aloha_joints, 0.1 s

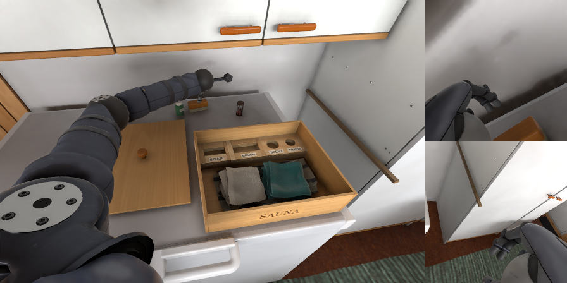R joints 90 80 -68 133 75 -84 54, 436 -295 234, 0 0 -100, 100 0 0, 32, tips 15 23 124, 24 70 125, 6 71 125, -10 40 66, -21 39 60. L joints 67 54 -70 68 21 -69 80, 681 560 86, 20 28 -94, -54 -77 -34, 58, tips 15 -10 125, 24 -83 125, 6 -84 125, -10 -40 66, -21 -39 60. Torso joints 715. Base. Head 37 45. Camera 117 50 545, 57 42 -71, 60 -80 0
[1.176, 0.940, -1.217, 1.189, 0.372, -1.204, 1.393, 0.61, 0.015, -0.010, 0.125, 0.024, -0.083, 0.125, 0.006, -0.084, 0.125, -0.010, -0.040, 0.066, -0.021, -0.039, 0.060, 1.569, 1.388, -1.181, 2.329, 1.315, -1.467, 0.934, 0.34, 0.015, 0.023, 0.124, 0.024, 0.070, 0.125, 0.006, 0.071, 0.125, -0.010, 0.040, 0.066, -0.021, 0.039, 0.060, 0.715, 0.000, 0.000, 0.000, 0.645, 0.784]

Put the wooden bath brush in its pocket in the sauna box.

[1.176, 0.942, -1.216, 1.188, 0.374, -1.203, 1.389, 0.61, 0.015, -0.010, 0.125, 0.024, -0.084, 0.125, 0.006, -0.084, 0.125, -0.010, -0.040, 0.066, -0.021, -0.039, 0.060, 1.569, 1.388, -1.181, 2.329, 1.314, -1.467, 0.934, 0.34, 0.015, 0.024, 0.124, 0.024, 0.070, 0.125, 0.006, 0.070, 0.125, -0.010, 0.040, 0.066, -0.021, 0.039, 0.060, 0.715, 0.000, 0.000, 0.000, 0.644, 0.784]
